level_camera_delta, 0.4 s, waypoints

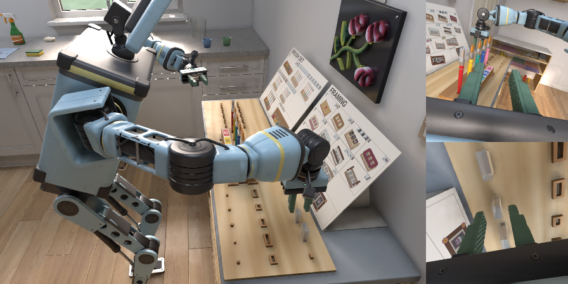R 229 644 631, 0 100 0, -100 0 -8, 33. L -63 493 1183, 33 -4 -94, -94 0 -33, 36. Base. Camera 1559, -1 55 83, 100 2 0

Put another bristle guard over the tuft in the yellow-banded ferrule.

R500520501500500500500 L500500500 B500500500
